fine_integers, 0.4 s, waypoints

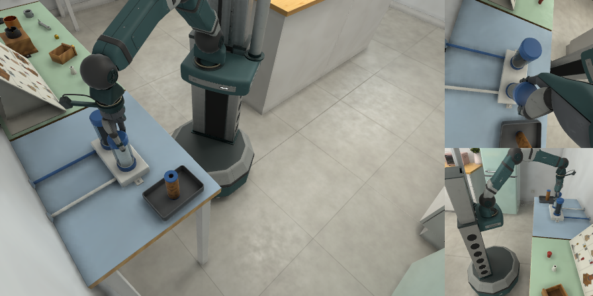R 654 -51 950, 53 27 -80, -72 -36 -59, 58, tips 2 49 119, 30 120 118, 11 125 121. Base. Camera 1017 342 1566, -60 -15 -78, -32 95 6
65419,-5119,94962,-21811,13457,-4365,5810,211,4915,11897,3008,11962,11767,1075,12490,12073,0,0,0

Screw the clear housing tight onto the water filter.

65370,-5227,94984,-21620,13589,-4591,9600,1649,1188,12420,3028,13480,10608,863,14506,10924,-8,0,-3
